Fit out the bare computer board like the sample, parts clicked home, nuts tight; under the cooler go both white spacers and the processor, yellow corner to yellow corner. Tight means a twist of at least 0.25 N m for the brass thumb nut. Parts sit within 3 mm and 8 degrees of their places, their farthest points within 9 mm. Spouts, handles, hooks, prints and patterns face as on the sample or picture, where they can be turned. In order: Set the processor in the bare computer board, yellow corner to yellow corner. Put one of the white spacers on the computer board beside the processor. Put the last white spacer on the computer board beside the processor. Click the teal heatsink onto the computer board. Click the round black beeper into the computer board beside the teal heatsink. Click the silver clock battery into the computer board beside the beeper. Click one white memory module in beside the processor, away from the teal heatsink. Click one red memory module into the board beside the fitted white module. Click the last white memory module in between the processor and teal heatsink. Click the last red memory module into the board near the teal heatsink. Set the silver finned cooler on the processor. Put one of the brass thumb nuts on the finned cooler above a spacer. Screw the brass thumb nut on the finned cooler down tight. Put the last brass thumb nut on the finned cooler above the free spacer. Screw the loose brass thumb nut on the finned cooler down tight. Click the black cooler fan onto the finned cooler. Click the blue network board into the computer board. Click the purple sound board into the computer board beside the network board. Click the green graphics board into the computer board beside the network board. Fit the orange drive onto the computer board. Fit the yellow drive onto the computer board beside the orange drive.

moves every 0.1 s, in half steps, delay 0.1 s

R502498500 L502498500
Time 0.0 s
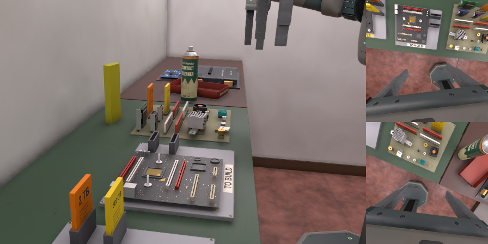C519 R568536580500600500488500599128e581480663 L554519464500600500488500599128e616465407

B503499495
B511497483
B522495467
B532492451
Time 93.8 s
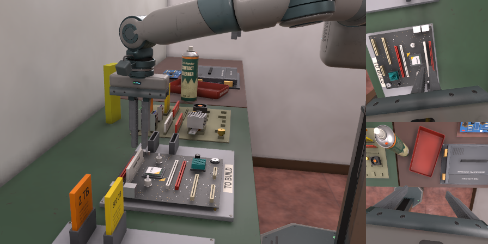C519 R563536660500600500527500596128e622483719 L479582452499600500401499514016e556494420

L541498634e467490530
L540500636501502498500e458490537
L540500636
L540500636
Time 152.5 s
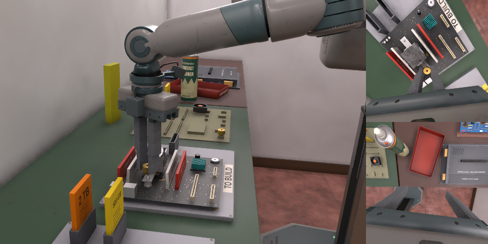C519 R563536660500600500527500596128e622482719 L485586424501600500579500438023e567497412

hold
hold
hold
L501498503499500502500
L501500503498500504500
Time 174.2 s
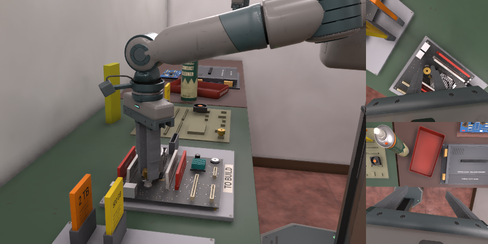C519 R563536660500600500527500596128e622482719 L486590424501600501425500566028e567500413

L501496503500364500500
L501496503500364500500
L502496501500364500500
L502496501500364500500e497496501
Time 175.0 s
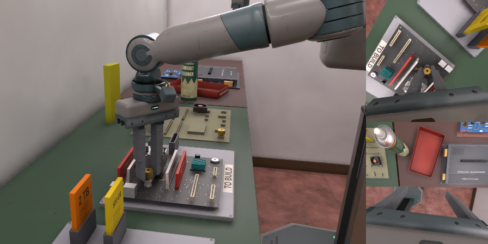C519 R563536660500600500527500596128e622482719 L485590425500600502430501429028e567499412

L502496501500364500500
L502496501499364502500e497496501
L504496500499364502500
L504496500500364500500
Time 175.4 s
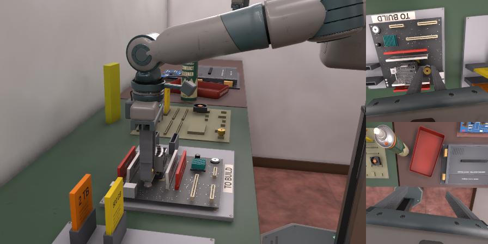C519 R563536660500600500527500596128e622482719 L485590425499600501513501401028e568499412

L502496501500364500500
L502498501500366500500
L502498501498366499500
L504498500498366499500e491496504
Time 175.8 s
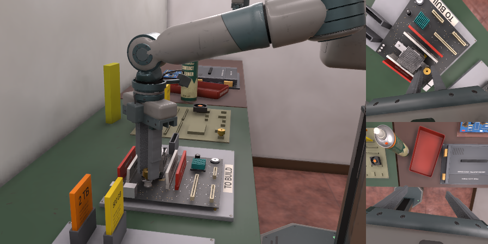C519 R563536660500600500527500596128e622482719 L485589425499600500574501433028e567499412

L504498502500364500500
L502496501499364502500
L502496501500364500500
L504496502500364500500
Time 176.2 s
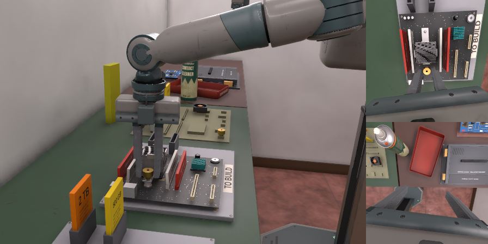C519 R563536660500600500527500596128e622482719 L485590424500600499599501517028e567499412

L504498502500370500500
L504498502500382500500e491496504
L502496501500406500500
L502496501500442500500
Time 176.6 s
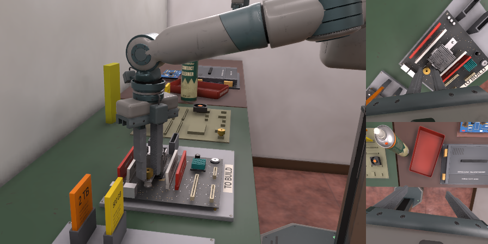C519 R563536660500600500527500596128e622482719 L486590424500600499561500579028e567498413

hold
hold
hold
L504496502500500500472
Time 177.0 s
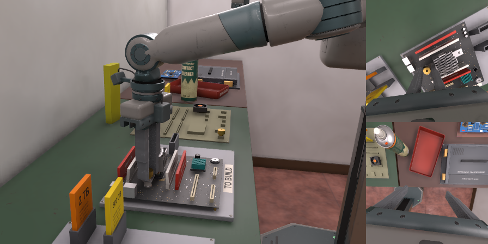C519 R563536660500600500527500596128e622482719 L486590424501600499546500589028e566498413

hold
hold
hold
L503496504500502500500
L503496504500526500500
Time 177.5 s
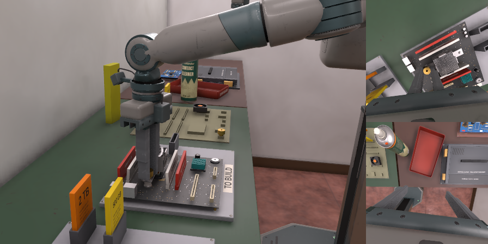C519 R563536660500600500527500596128e622482719 L486590424501600499546500589023e566498413

L503496504500556500500
L503496504500590500500
L503496504500614500500
L503496504500628500500
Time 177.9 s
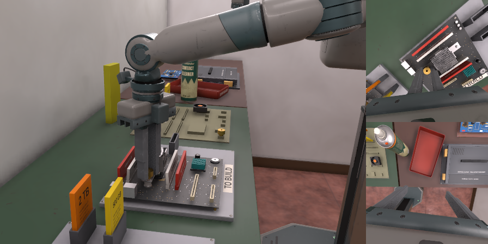C519 R563536660500600500527500596128e622482719 L486590424500600499573500568023e567499413

L503496504500632500500
L503496504500634500500e497498501
L503496504500634500500
L503496504500634500500
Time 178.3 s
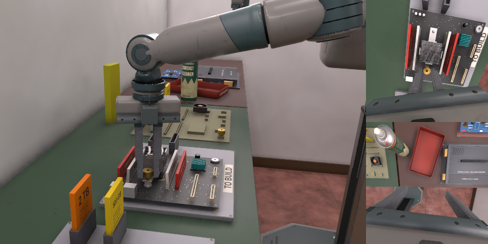C519 R563536660500600500527500596128e622482719 L485590424500600499600500507023e567499412

L503496504500634500500
L503496504500636500500
L504496505500636500500
L504496505500634500500e495498502
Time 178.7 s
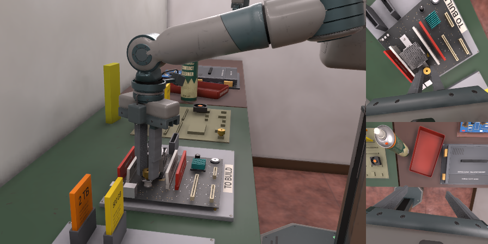C519 R563536660500600500527500596128e622482719 L485590424499600499568500427023e568499412

L504496505500634500500
L504496505500634500500
L505496503500636500500
L505496503500636500500
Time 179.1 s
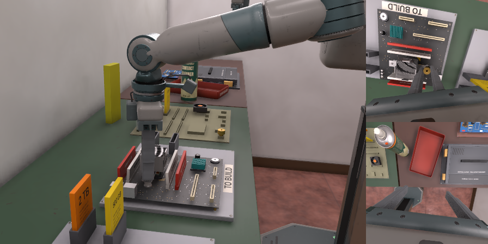C519 R563536660500600500527500596128e622482719 L485590424499600500496500400023e568499412

L505496503500634500500
L505496503500634500500e491500504
L505496503500634500500
L505496503500634500500
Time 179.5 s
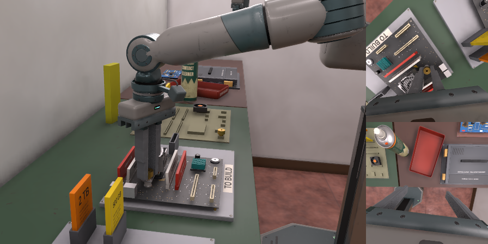C519 R563536660500600500527500596128e622482719 L485590425499600501426500433023e567499412

L505496503500634500500
L504496502500634500500
L504496502500634500500e488496505
L504496502500634500500
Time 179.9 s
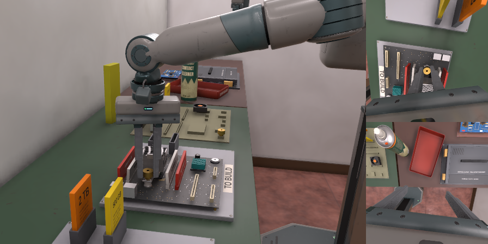C519 R563536660500600500527500596128e622482719 L485590425500600501400500495023e567500412

L504496502500634500500
L504496502500624500500
L504496502500608500500
L504496502500574500500
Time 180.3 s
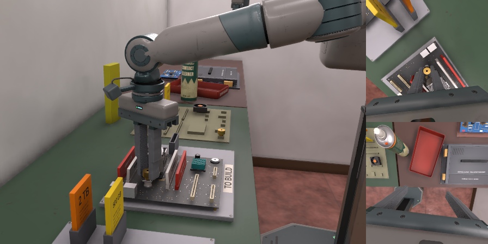C519 R563536660500600500527500596128e622482719 L486590425501600501432500573023e567499413

L504496502500540500500
hold
hold
hold
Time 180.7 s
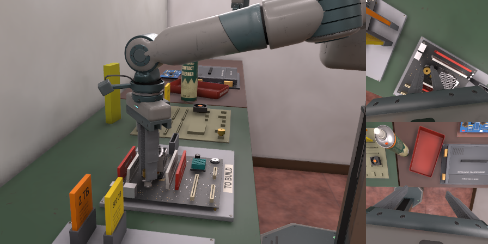C519 R563536660500600500527500596128e622482719 L486590424501600500452500588023e567500413

L504496502500528500500
L504496502500556500500
L504496502500576500500
L504496502500576500500
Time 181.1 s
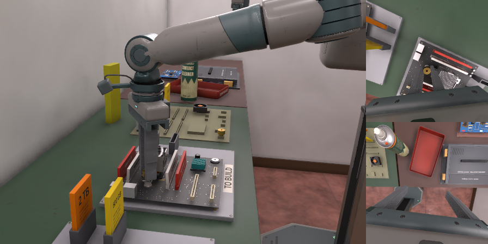C519 R563536660500600500527500596128e622482719 L486590424501600500470500595023e567500413

L504496502500556500500
hold
hold
hold
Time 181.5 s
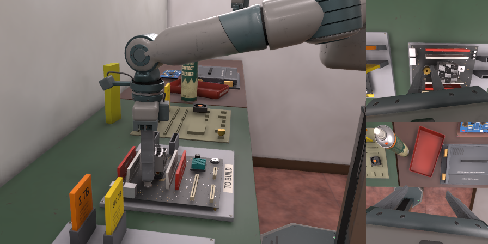C519 R563536660500600500527500596128e622482719 L486590424501600500500500600023e567500413

hold
L504496502500498500510
L504496502500498500505
hold
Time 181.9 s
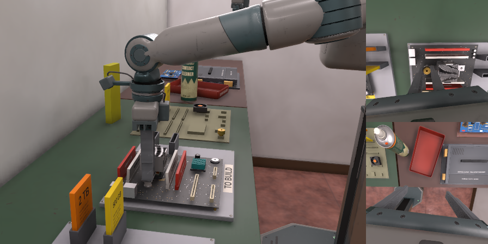C519 R563536660500600500527500596128e622482719 L486590425501600500500500600030e567500413

L502496501
L502498501500494500500
L502498501500470500500e494494504
L502498501500438500500
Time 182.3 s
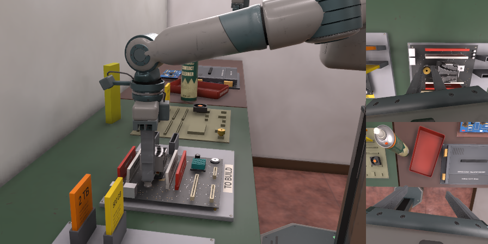C519 R563536660500600500527500596128e622482719 L486590425501600500498500600028e567500413

L502496501499406502500
L501496503500386500500
L504496502500374500500
L502496501500370500500
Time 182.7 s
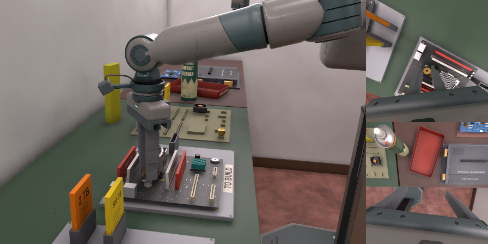C519 R563536660500600500527500596128e622482719 L486590425501600501438500578028e567500413

L504498502500368500500
L504498502500372500500e495498502
L504498502500382500500
L501496503500400500500
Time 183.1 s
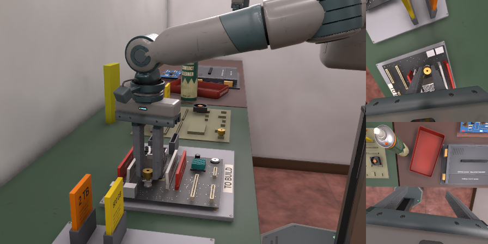C519 R563536660500600500527500596128e622482719 L486590425501600501403501522028e567500413

L502496501500434500500
L502496501500466500500
hold
hold
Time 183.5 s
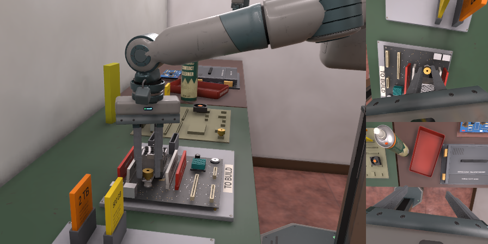C519 R563536660500600500527500596128e622482719 L486590425501600501401501485028e567499412

hold
L502498501499500502473
hold
hold
hold
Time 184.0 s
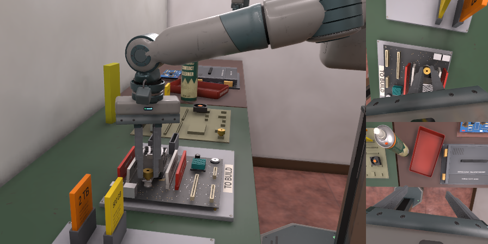C519 R563536660500600500527500596128e622482719 L485590425500600501401500484022e567499412

L504498502500504500500
L504498502500524500500
L504498502500548500500
L504498502500564500500
L504498502500566500500
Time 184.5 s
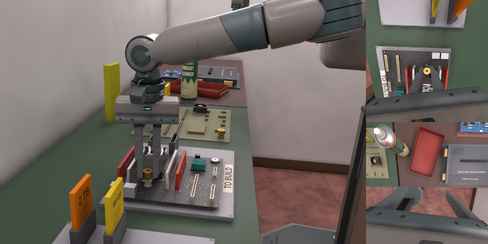C519 R563536660500600500527500596128e622482719 L485590425500600501400500501022e567500412

L504498502500546500500
L504498502500524500500
hold
hold
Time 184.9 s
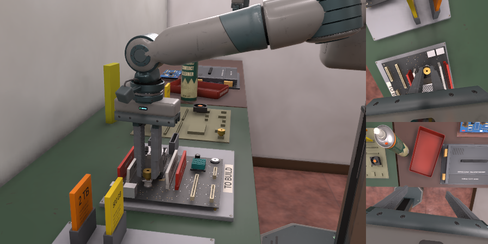C519 R563536660500600500527500596128e622482719 L485590425501600501404500526022e567500413

hold
L504498502500530500500e494496504
L504498502500562500500
L504498502500596500500
